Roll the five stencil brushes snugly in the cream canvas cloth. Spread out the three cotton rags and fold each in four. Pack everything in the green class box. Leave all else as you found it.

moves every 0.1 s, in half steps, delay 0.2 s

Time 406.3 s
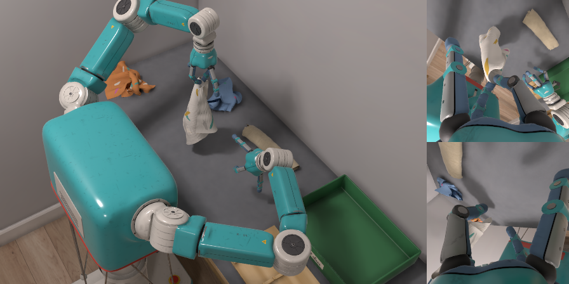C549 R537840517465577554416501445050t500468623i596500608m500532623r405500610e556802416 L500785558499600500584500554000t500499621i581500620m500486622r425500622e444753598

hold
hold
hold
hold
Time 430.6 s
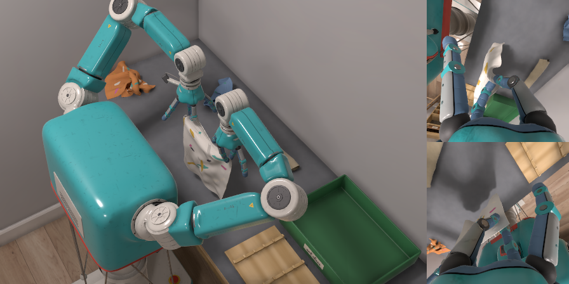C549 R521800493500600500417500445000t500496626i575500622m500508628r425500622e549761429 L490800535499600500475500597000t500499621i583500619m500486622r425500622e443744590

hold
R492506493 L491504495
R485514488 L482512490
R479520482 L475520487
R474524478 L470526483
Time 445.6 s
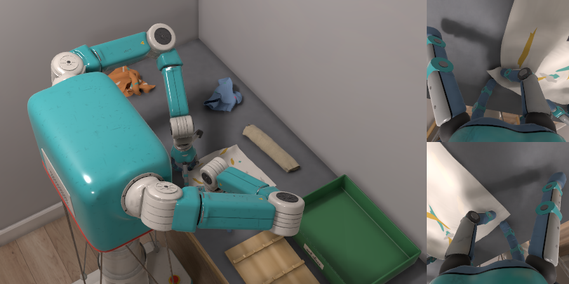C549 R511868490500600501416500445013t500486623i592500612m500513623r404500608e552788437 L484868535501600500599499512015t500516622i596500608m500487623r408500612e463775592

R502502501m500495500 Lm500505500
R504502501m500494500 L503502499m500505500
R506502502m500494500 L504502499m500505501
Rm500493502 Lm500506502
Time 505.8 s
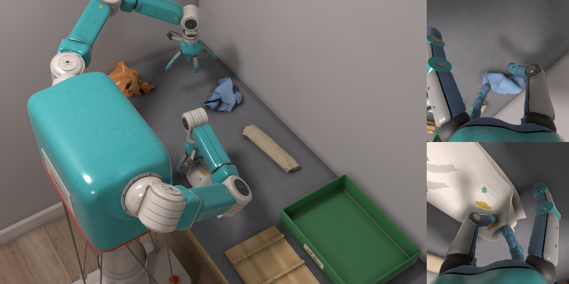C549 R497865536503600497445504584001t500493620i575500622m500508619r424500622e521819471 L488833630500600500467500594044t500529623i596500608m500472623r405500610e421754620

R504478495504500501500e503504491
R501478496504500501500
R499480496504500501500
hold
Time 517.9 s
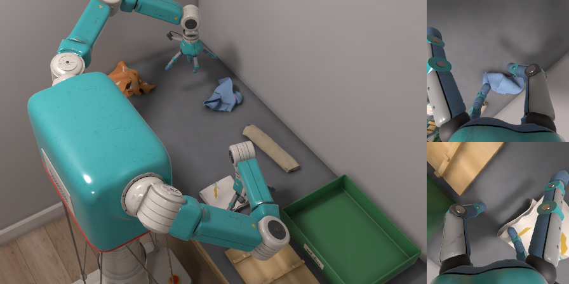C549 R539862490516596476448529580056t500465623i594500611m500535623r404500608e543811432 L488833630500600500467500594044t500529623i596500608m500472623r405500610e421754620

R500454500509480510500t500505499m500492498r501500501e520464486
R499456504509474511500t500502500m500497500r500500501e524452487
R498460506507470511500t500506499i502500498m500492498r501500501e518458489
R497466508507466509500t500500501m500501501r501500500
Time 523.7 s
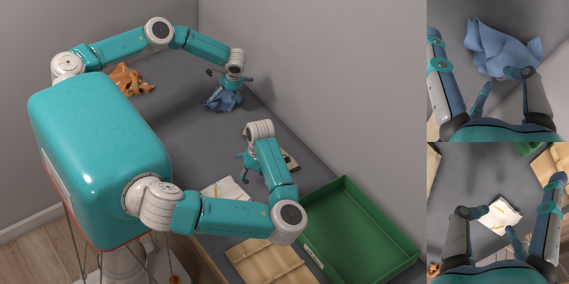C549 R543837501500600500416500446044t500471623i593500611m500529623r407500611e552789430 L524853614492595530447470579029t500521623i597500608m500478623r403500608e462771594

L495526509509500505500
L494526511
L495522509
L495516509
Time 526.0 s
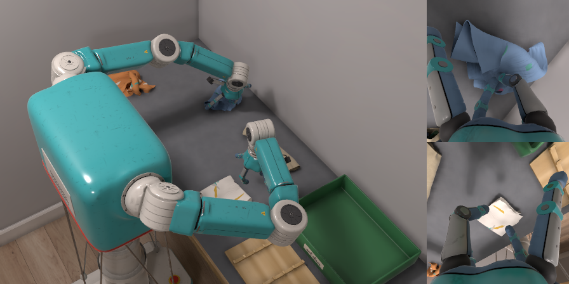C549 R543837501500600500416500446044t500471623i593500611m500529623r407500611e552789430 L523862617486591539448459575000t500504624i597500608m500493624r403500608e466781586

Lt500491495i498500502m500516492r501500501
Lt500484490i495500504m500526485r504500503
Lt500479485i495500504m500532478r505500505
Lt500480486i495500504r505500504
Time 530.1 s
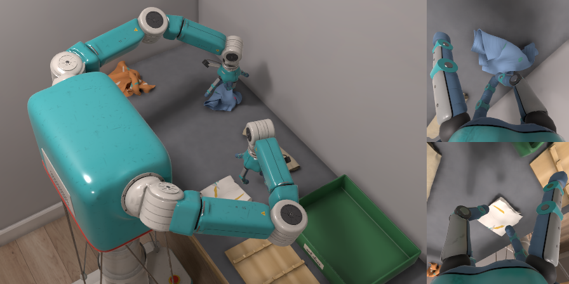C549 R543837501500600500416500446044t500471623i593500611m500529623r407500611e552789430 L521845615493598520446480582000t500504622i589500614m500494624r410500614e457765599

L501522503516500508500t500516500m500483500r494500495
L501522504516498508500
L501522503516500508500
L501522503514500507500m500498500r498500498
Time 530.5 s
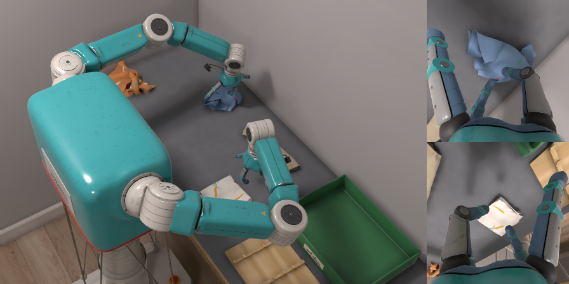C549 R543837501500600500416500446044t500471623i593500611m500529623r407500611e552789430 L521849615488595529447469579026t500521622i595500610m500481623r405500610e461769595

L502520501513500505500
L500520500508500503500t500500501
L498522499t500499501m500501500
L498522499502500501500
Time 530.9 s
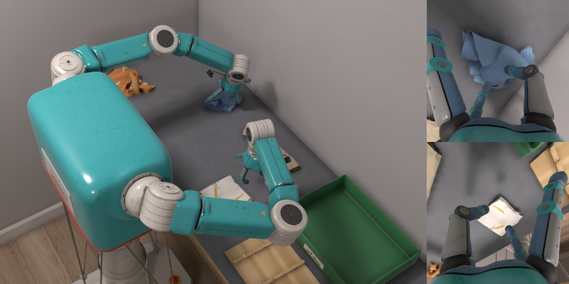C549 R543837501500600500416500446044t500471623i593500611m500529623r407500611e552789430 L522854616484590539449458575034t500524622i596500608m500476623r405500610e465775589

L500522500500500500500t500499500
L500522500498500499500
L498522499493500495500
L497518503484500490500
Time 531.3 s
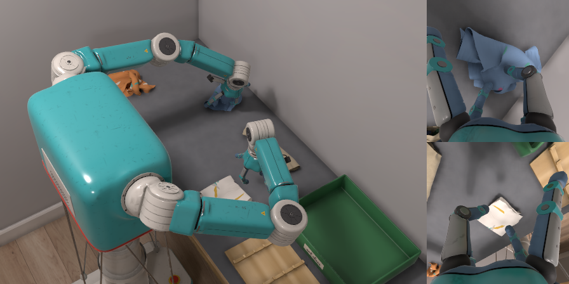C549 R543837501500600500416500446044t500471623i593500611m500529623r407500611e552789430 L522860617483590541449457574032t500523623i596500608m500477623r405500610e466780586

L496514505475500485500
L496512505470502483500
L494510504468502483500
L496508505472500484500
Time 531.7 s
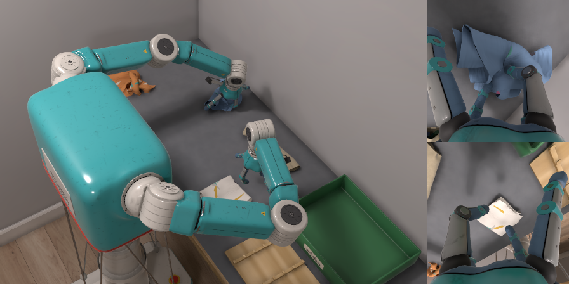C549 R543837501500600500416500446044t500471623i593500611m500529623r407500611e552789430 L522864617489595530447468579032t500523623i596500608m500478623r405500610e464782589

L496508505477500488500
L497506503486500493500m500498501
Lt500502501
Lm500497501
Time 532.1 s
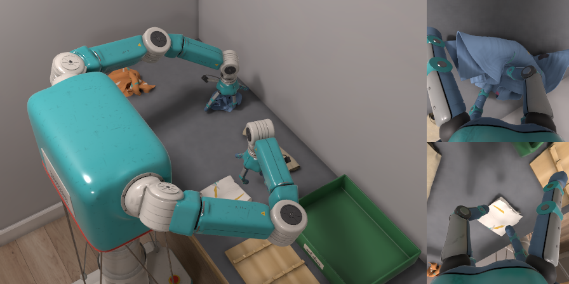C549 R542837501500600500416500446044t500471623i593500611m500529623r407500611e552789430 L522866617500599510445492583029t500521623i596500608m500479622r405500610e458783597

Lt500503501
Lt500497501m500502501
Lt500496501m500504501
Lt500496500
Lt500494500m500505500
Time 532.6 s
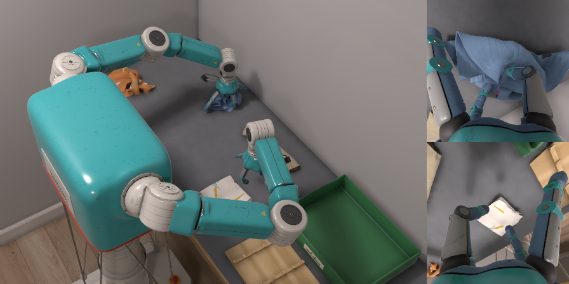C549 R542837501500600500416500446044t500471623i593500611m500529623r407500611e552789430 L522866617501600508445494583029t500521623i596500608m500479623r405500610e457783597

L496502501t500494500m500506500
Lt500494500m500506500r499500499
Lt500494499m500507499
Lt500494499m500503499
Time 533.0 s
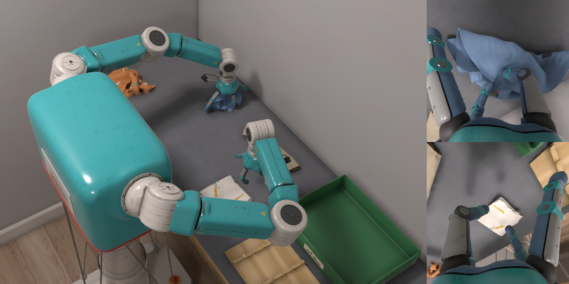C549 R543837501500600500416500446044t500471623i593500611m500529623r407500611e552789430 L522866617501600507445495583019t500515624i596500608m500482624r405500610e457783598

Lt500495500m500501499
Lt500495500r498500498
Lt500495500
Lt500494500
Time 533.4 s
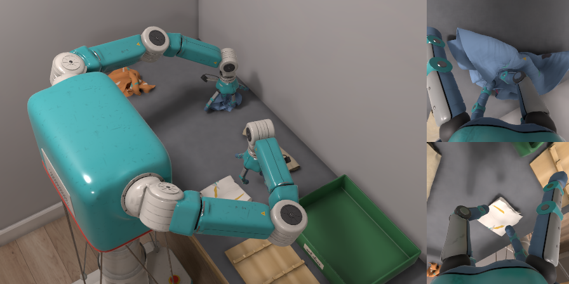C549 R543837501500600500416500446044t500471623i593500611m500529623r407500611e552789431 L522866617501600507445495583010t500509623i596500608m500485623r406500610e457783598

Lt500494499
Lt500493499
Lt500492495i499500501m500511495r499500499
Lt500487491i496500504m500520490r501500501
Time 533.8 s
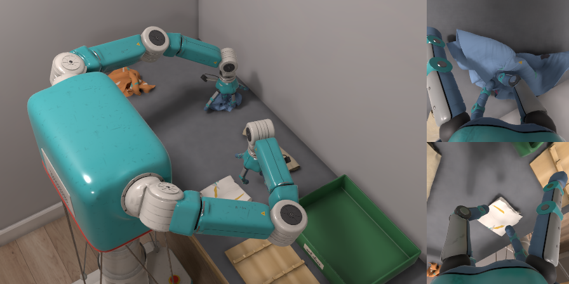C549 R542837501500600500416500446044t500471623i593500611m500529623r407500611e552789430 L522866618501600507445494583007t500504624i596500608m500484623r406500611e457783598

Lt500484487i495500504m500526484r504500503
Lt500485489i495500504m500523486r505500504
Li495500504r506500504
L498498499i495500504r506500504
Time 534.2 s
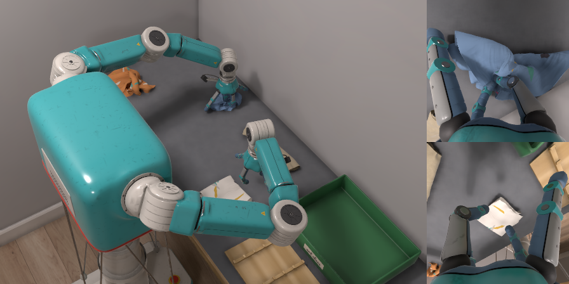C549 R543837501500600500416500446044t500471623i593500611m500529623r407500611e552789430 L522867618501600507445494583000t500500622i594500611m500488622r408500612e457783598

Li494500504r505500503
Li494500504r506500503
L497498501i494500504r506500503
L497496501i494500503r506500503
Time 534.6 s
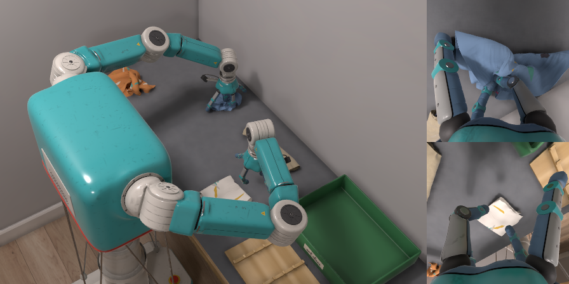C549 R543837501500600500416500446044t500471623i593500611m500529623r407500611e552789430 L522867618501600508445494583000t500500622i586500616m500488622r415500617e457783598

Lr506500503
Li497500502
Li496500502
L498496499
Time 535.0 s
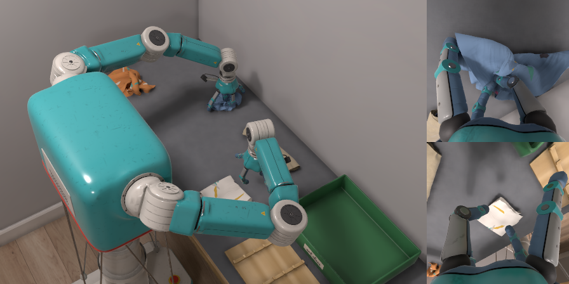C549 R543837501500600500416500446044t500471623i593500611m500529623r407500611e552789430 L522866618501600508445494583000t500500622i580500620m500488622r422500620e457783598

Li498500501
Li498500501
hold
Li499500500
hold
L498496499i499500500
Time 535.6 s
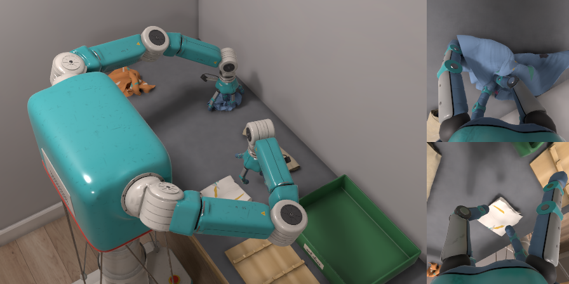C549 R543837501500600500416500446044t500471623i593500611m500529623r407500611e552789430 L521866618501600508445494583000t500500622i576500622m500488622r424500622e457783598

L496486499
L496474499
L497464497498500499500
L495458496496500499500
L495458496
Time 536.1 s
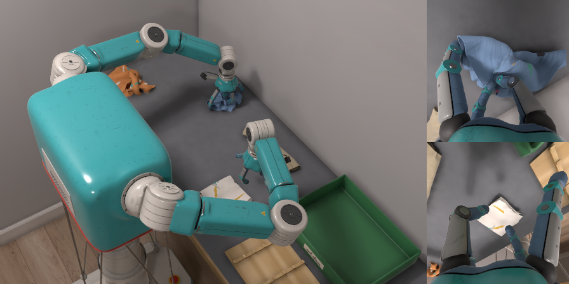C549 R543837501500600500416500446044t500471623i593500611m500529623r407500611e552789430 L521863618501600508445494583000t500500622i575500622m500488622r424500622e456781599

L495456496498500499500
L496456494496502499500
L496456494
L495458496498500499500
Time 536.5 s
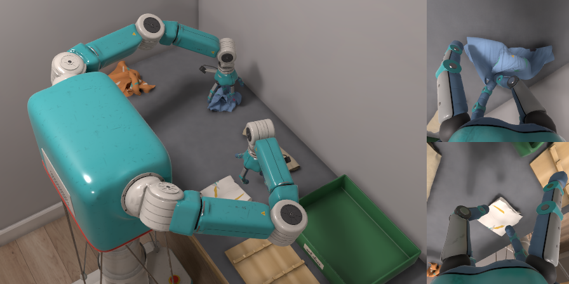C549 R543837501500600500416500446044t500471623i593500611m500529623r407500611e552789430 L520853617502600505445497584000t500500622i575500622m500488622r424500622e453773604

L497458497498500499500
L497456497496500499500
L495458496
L495464496498500499500
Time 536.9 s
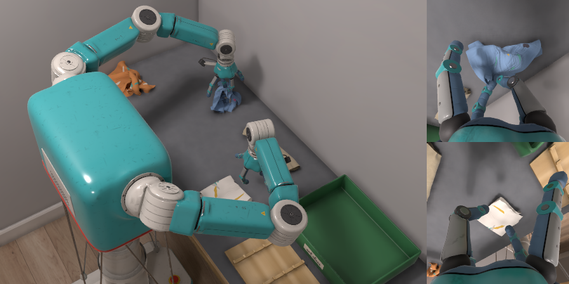C549 R543837501500600500416500446044t500471623i593500611m500529623r407500611e552789430 L520846616502600503445498584000t500500622i575500622m500488622r424500622e451768605

L497474497
L498484499
L498492499
hold
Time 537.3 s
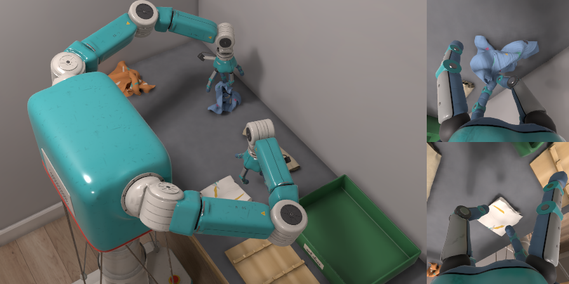C549 R543837501500600500416500446044t500471623i593500611m500529623r407500611e552789430 L519840616503600502445500584000t500500622i575500622m500488622r424500622e449764607

hold
hold
R499496504504500501500 L497488497500502500500
R497496508509500505500e499502496 L493476495e495480502
R499496510514500509500e498508487 L488462492500504500500
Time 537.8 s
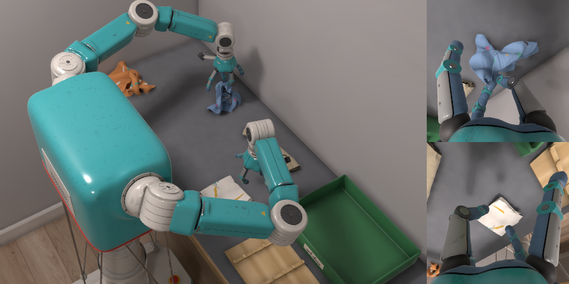C549 R543837501500600500416500446044t500471623i593500611m500529623r407500611e552789430 L519839616503600502445500584000t500500622i575500622m500488622r424500622e449764607

R499496515518500510500 L484452490499506502500
R500494519519502511500 L484444490497508501500
R499494521521502514500 L483438488497510501500
R499494521523502514500 L481436487499510502500
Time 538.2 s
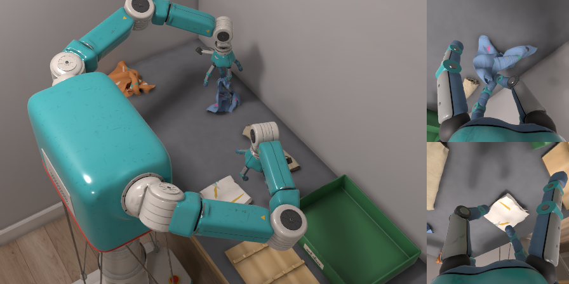C549 R542837505493599513416501446044t500471623i593500611m500529623r407500611e552791427 L516830614502600501449500586000t500500622i575500622m500488622r424500622e446757609

R499496521523502514500 L481434487499508502500
R499496521523502514500 L481436487499508502500
R498496523523502514500 L479436486499510502500
R498496523523502514500 L478438484499512502500
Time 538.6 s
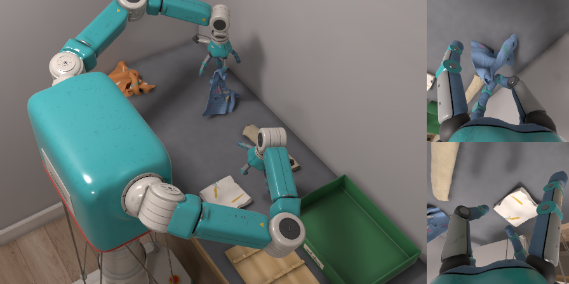C549 R542837510484595527415501447044t500471623i593500611m500529623r407500611e551794425 L513818612501600500454500589000t500500622i575500622m500488622r424500622e442751610

R497496522523502514500 L477438480499514502500
R497496522523502514500 L475442474500516500500
R497498522523502514500 L474442472500518500500
R496496524523502512500 L473444469500520500500
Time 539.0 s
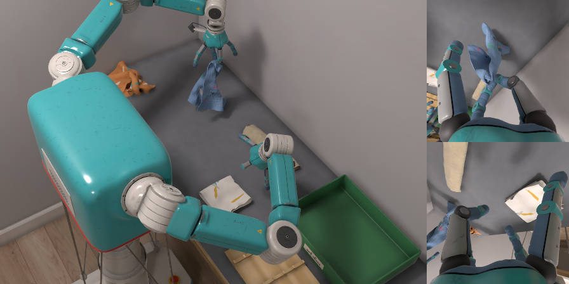C549 R542836515475587543414500449044t500471623i593500611m500529623r407500611e549799422 L509805608500600500463500593000t500500622i575500622m500488622r424500622e438743610

R494496523521502512500 L473446469500520500500
R492498523521502514500 L473446469500520500500
R490498524523502514500 L473448467500520500500
R490500524523502512500 L473452461500522500500
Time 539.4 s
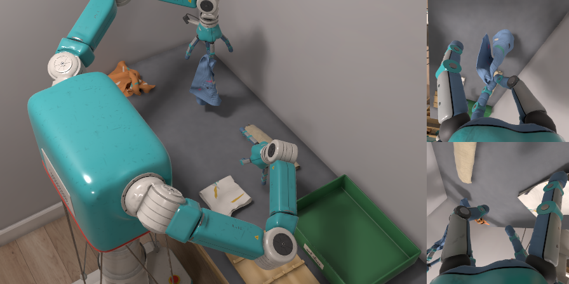C549 R541836521468576556414500450044t500471623i593500611m500529623r407500611e546805421 L503794602500600500477500597000t500500622i575500622m500488622r424500622e432737611

R490500524523502512500 L475458455500522500500
R489500526523504512500 L476468447499524502500e490476492
R486500527523504512500 L478476442499524502500
R487500525523502512500 L480484440500524500500
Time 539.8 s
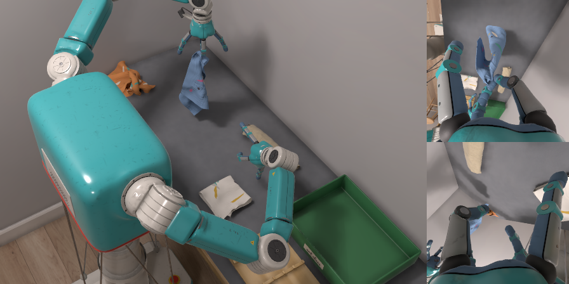C549 R539836527462562569413500451044t500471623i593500611m500529623r407500611e543812421 L498785593500600500493500600000t500500622i575500622m500488622r424500622e428732610

R485500525523502514500 L480486440500524500500
R488500523521502512500 L482488447500522500500
R489500519518502510500 L486490455500518500500
R491500514513502506500 L489492464500514500500
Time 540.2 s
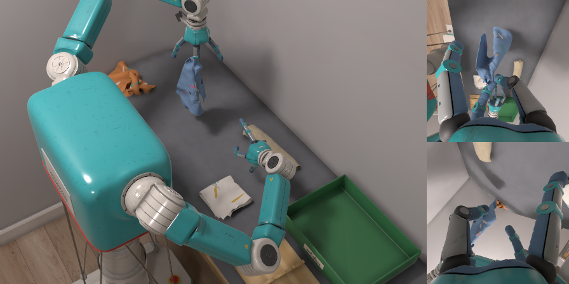C549 R536837533458545579412500453044t500471623i593500611m500529623r407500611e537819423 L494782581500600500511500599000t500500622i575500622m500488622r424500622e427728608

R494498511509502505500 L491494476500510500500
L496496488
R497498501 L498496495
hold
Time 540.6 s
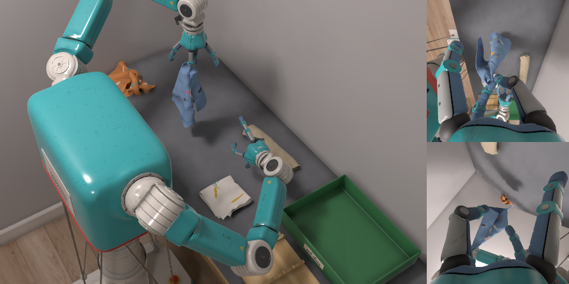C549 R534837536457536583411500454044t500471623i593500611m500529623r407500611e533824425 L492781574500600501520499598000t500500622i575500622m500488622r424500622e428727607

hold
L498498499
hold
hold
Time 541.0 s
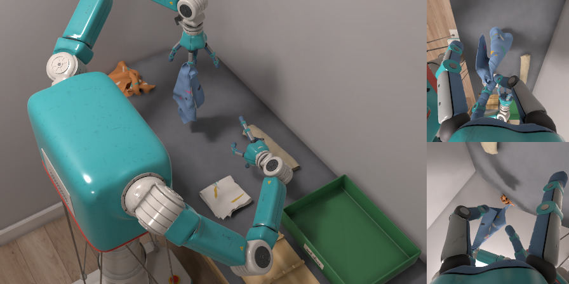C549 R534837536457536583411500454044t500471623i593500611m500529623r407500611e533824425 L492781574500600500520500598000t500500622i575500622m500488622r424500622e428727607

hold
hold
hold
hold
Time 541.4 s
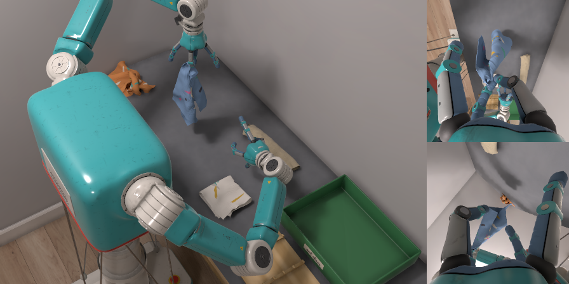C549 R534837536457536583411500454044t500471623i593500611m500529623r407500611e533824425 L492781574500600500520500598000t500500622i575500622m500488622r424500622e428727607

hold
hold
hold
hold
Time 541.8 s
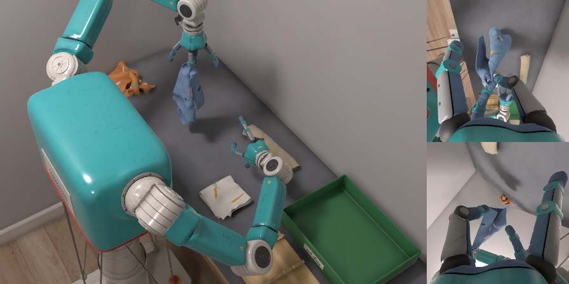C549 R534837536457536583411500454044t500471623i593500611m500529623r407500611e533824425 L492781574500600500520500598000t500500622i575500622m500488622r424500622e428727607

hold
hold
hold
hold
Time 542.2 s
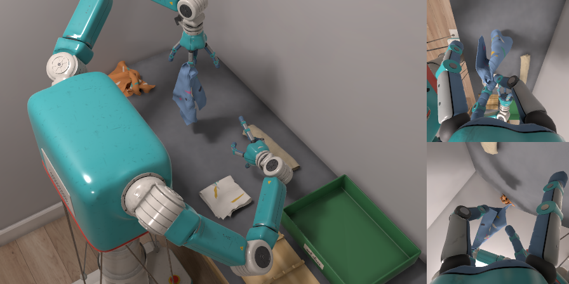C549 R534837536457536583411500454044t500471623i593500611m500529623r407500611e533824425 L492781574500600500520500598000t500500622i575500622m500488622r424500622e428727607

hold
hold
hold
hold
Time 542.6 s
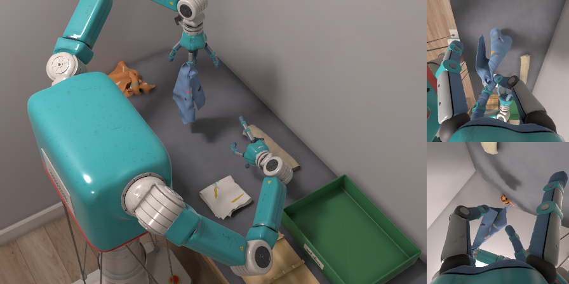C549 R534837536457536583411500454044t500471623i593500611m500529623r407500611e533824425 L492781574500600500520500598000t500500622i575500622m500488622r424500622e428727607

hold
hold
hold
hold
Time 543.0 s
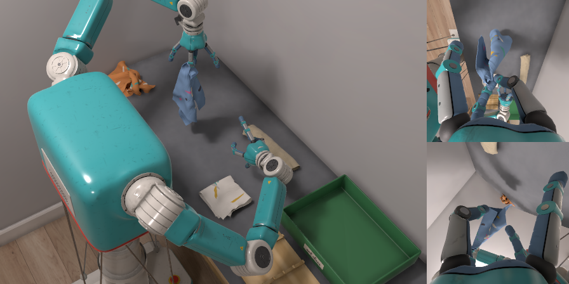C549 R534837536457536583411500454044t500471623i593500611m500529623r407500611e533824425 L492781574500600500520500598000t500500622i575500622m500488622r424500622e428727607

hold
hold
hold
hold
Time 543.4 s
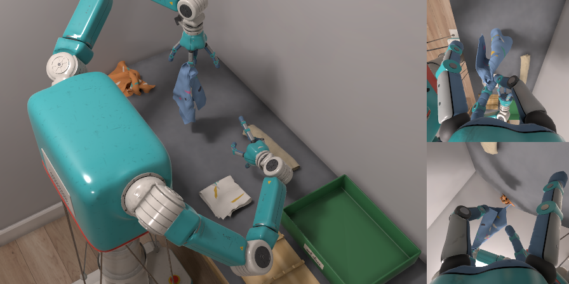C549 R534837536457536583411500454044t500471623i593500611m500529623r407500611e533824425 L492781574500600500520500598000t500500622i575500622m500488622r424500622e428727607

hold
hold
hold
hold
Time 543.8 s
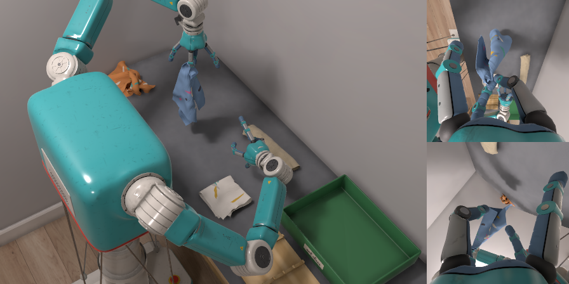C549 R534837536457536583411500454044t500471623i593500611m500529623r407500611e533824425 L492781574500600500520500598000t500500622i575500622m500488622r424500622e428727607

hold
hold
hold
hold
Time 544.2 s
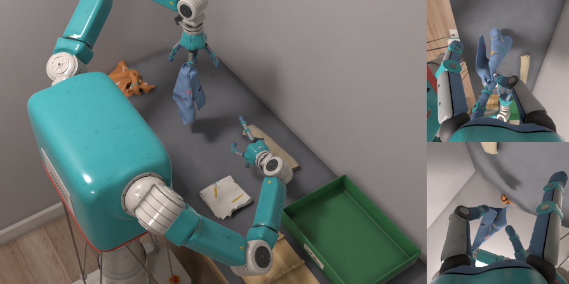C549 R534837536457536583411500454044t500471623i593500611m500529623r407500611e533824425 L492781574500600500520500598000t500500622i575500622m500488622r424500622e428727607

hold
hold
hold
hold
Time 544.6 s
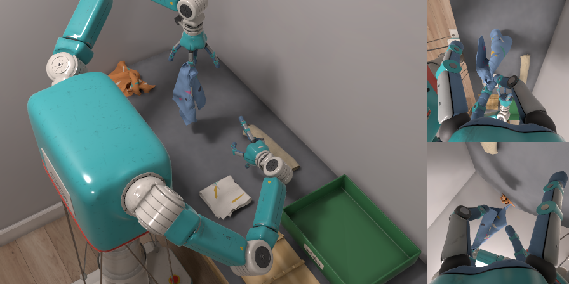C549 R534837536457536583411500454044t500471623i593500611m500529623r407500611e533824425 L492781574500600500520500598000t500500622i575500622m500488622r424500622e428727607

hold
hold
hold
hold
R498496499t500502499m500498499 L498498499500508500500
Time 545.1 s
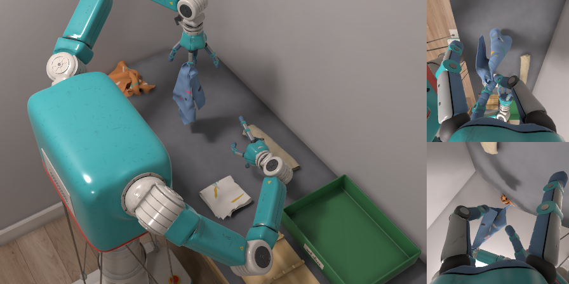C549 R534837536457536583411500454044t500471623i593500611m500529623r407500611e533824425 L492781574500600500520500598000t500500622i575500622m500488622r424500622e428727607

R497496501502500501500t500505499i502500498m500493498r498500498 L499498497500518500500
R497494501t500501500i503500497m500499500r497500497 L499496497500526500500
R497494501t500503499i503500498m500495499 L496496499500530500500
R497494501502498501500t500499501i502500498m500502501 L496498499500532500500
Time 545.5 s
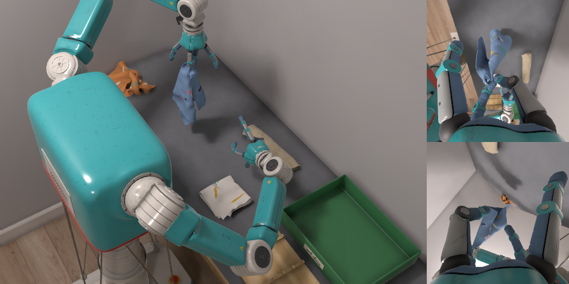C549 R534837537457536583411500454038t500474623i593500612m500525622r408500612e533824425 L492781574500600500529500596000t500500622i575500622m500488622r424500622e428727607

R497494503i503500497 L496498499500534500500
R497494503502500501500 L499498497500534500500
R497492503502500501500 L498498499501534498500
R495492502 L496496499501534498500
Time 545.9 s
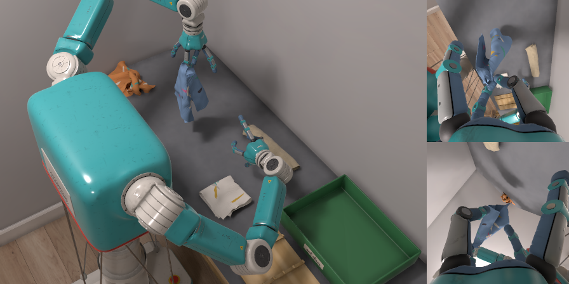C549 R534836537456535583412500453039t500473623i595500610m500526623r408500612e533825426 L492781574500600500551500586000t500500622i575500622m500489622r424500622e428729608

R497492503502498501500 L496496499500534500500
R497492503504498501500 L497498497500532500500
R496492505 L499498497500532500500
R496492505504500501500 L496496499502534501500
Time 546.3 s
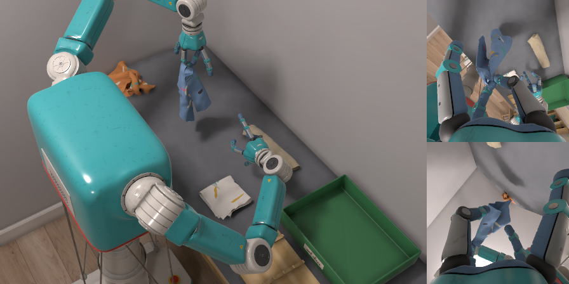C549 R533835538455533583412500453040t500473624i596500609m500527623r408500612e533825426 L491781574500600500571500570000t500500622i575500622m500489622r424500622e428730609

R496492505 L496496499502534501500e500500500
R497492503501498503500 L497498497500534500500
R497490503503498503500 L499498497501532498500
R496490505 L498498499501532498500
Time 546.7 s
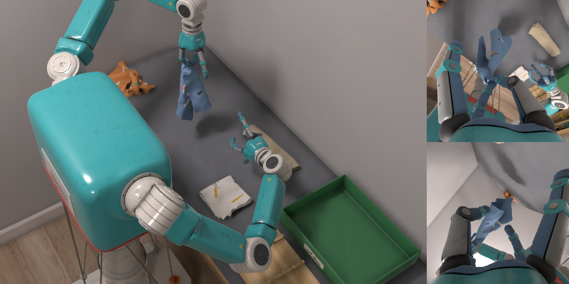C549 R533834539455531584412500452040t500473624i596500609m500527623r408500612e532825427 L491781573500600500586500550000t500500622i575500622m500489622r424500622e429731609

R496492505504498501500 L498496499500532500500
R496492505 L496496499500534500500
R496490505 L498498499500534500500
R497490503504500501500 L498498499500532500500
